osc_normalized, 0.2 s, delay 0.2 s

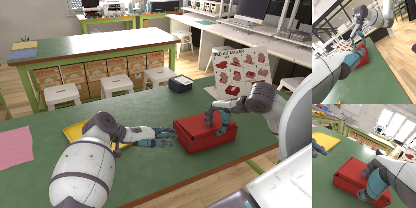R 573 -83 116, 11 15 -98, 99 -9 10, 51, tips 22 23 153, 30 90 154, 6 99 155. L 590 220 84, 1 -24 -97, -7 97 -24, 35, tips 73 -128 91, 38 -177 119, 6 -189 126. Base. Camera 54 486 685, 75 -41 -53, -48 -88 -1

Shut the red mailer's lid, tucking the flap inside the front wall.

[-0.008, 0.009, -0.063, -0.095, 0.189, 0.011, 0.16, 0.000, 0.000, 0.000, 0.000, 0.000, 0.000, 0.001, -0.009, -0.007, 0.000, 0.000, 0.000, 0.000, 0.000, 0.000, 0.42, 0.000, 0.000, 0.000, 0.000, 0.000, 0.000, 0.000, 0.000, 0.000, 0.000, 0.000, 0.000]
